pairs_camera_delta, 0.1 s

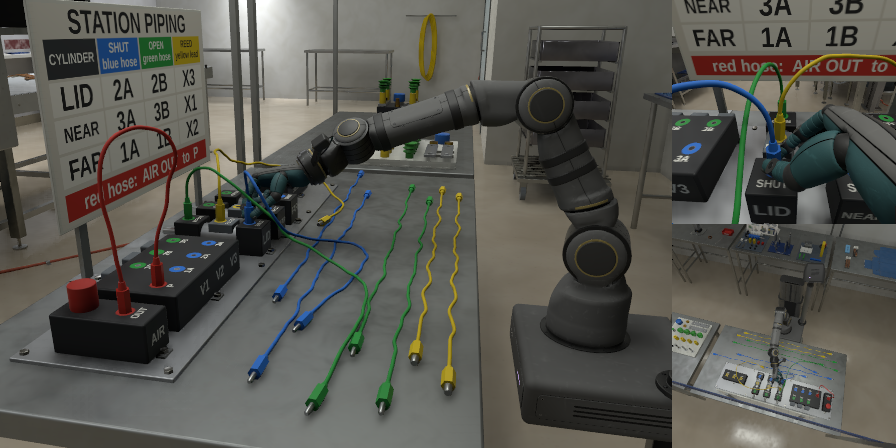R -140 -17 984, -40 84 -37, -87 -23 43, 0, tips 18 31 103, 13 51 105, 5 38 52. Base. Camera 357, 0 -95 -31

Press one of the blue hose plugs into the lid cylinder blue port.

position x=+0 y=-1 z=+0 rotation rx=+0.0 ry=+0.0 rz=-0.8 thumb thumb_x=-1 thumb_y=+27 thumb_z=-14 index index_x=+6 index_y=-30 index_z=-16 middle middle_x=+0 middle_y=+0 middle_z=+0 | base forward=+0 left=+0 turn_left=+0.0
